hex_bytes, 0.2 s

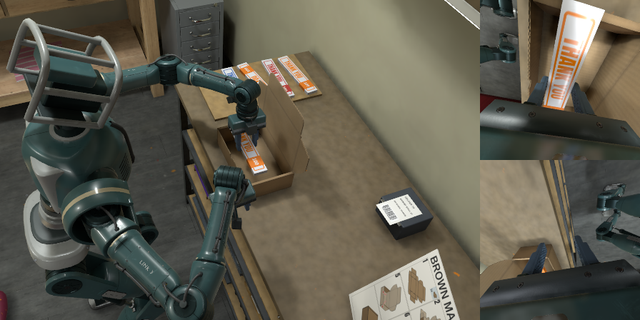R 37 1069 713, 11 97 23, -92 18 -35, 55. L 74 1134 1014, 4 99 -11, 93 0 37, 45. Base. Camera 2039, 4 77 64, 100 -5 0

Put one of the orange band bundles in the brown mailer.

8008008008008008007FF74B80090E7FD8307FEA66800800800
